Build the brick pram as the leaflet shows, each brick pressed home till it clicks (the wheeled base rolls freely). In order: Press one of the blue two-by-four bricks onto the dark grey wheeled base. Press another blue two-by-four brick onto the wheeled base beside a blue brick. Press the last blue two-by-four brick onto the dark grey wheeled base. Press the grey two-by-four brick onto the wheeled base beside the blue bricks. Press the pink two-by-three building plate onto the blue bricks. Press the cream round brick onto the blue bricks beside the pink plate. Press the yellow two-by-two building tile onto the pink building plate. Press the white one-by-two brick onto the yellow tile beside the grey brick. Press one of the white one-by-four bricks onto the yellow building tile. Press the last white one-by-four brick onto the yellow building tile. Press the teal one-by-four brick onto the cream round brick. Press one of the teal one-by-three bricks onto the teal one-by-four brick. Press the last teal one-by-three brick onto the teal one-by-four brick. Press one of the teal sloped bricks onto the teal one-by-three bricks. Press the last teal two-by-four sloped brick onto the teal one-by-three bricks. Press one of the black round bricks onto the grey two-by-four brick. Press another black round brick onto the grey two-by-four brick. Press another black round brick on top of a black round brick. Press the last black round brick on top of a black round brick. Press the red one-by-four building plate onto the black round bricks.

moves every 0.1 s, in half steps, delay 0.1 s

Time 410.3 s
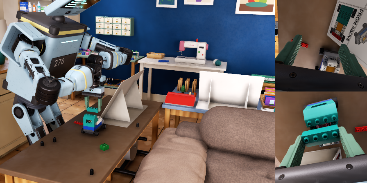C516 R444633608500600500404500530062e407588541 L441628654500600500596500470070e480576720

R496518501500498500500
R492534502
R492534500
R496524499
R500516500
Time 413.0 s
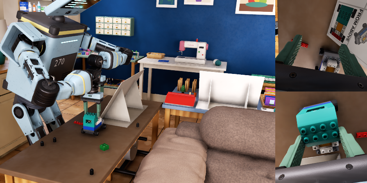C516 R443641609500600500404500528062e405590541 L441628654500600500596500470070e480576720

hold
hold
hold
hold
hold
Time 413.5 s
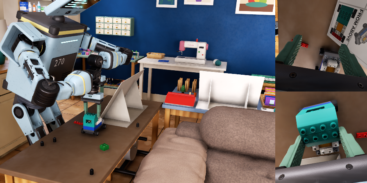C516 R443641609499600500404499528062e405591541 L441628654500600500596500470070e479576720

hold
R499510498
R499506498
R499500498499500498510
R499498498499500498508
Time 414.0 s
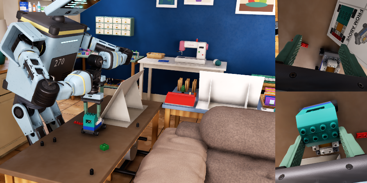C516 R443641609499600500404500528062e405591541 L441628654500600500596500470070e480576720

hold
hold
R501498502 L503500501
R500480500 L511492513
R497460499500498500500 L522484529
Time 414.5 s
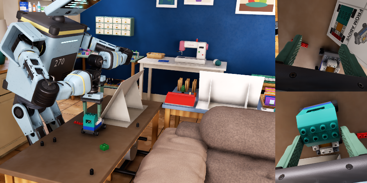C516 R443641609500600500404500528070e405591541 L441628654500600500596500470070e480576721

R487442492500492500500 L537490551
R471440480501484502460 L549500570
R453472464501476502500 L557502581
R434514451500470500500 L559502582
R428538445500468500500 L556504585
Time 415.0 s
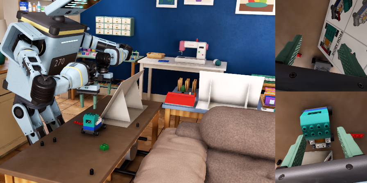C516 R437629604500600500401500517052e402584535 L452626669500600500596500470070e478571742

R429546447500468500500 L551504589
R431548448500468500500 L546504594e448468602
R431548448501468502500 L543504596e442466596
R431548448499470503500 L537502597
R431548448498470501500 L531504599
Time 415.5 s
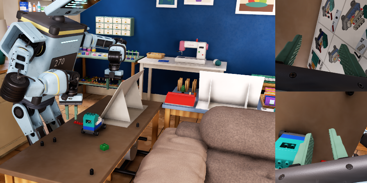C516 R418641589500600501401500486030e376580523 L466627694500600500596500470070e465563771

R434544449500470500500 L529504600
R439542454500472500500 L527504599
R458540467500478500500 L522502598
R474534479500486500500 L519502593
R489520491500492500500 L515504575
